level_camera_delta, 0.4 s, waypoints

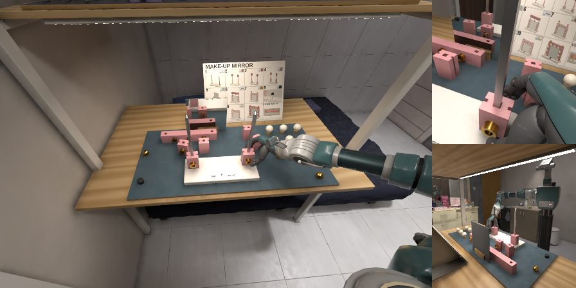R 135 520 456, -51 86 4, -10 -11 99, 58, tips 15 9 124, 24 83 126, 7 82 125, -10 42 60, -21 40 55. Base. Head -17 45. Camera 594, 0 71 71, 100 0 0

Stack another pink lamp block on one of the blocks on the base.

R530440540491500485512t500495500i500507500m500507500r500498505l500499503 B500500500
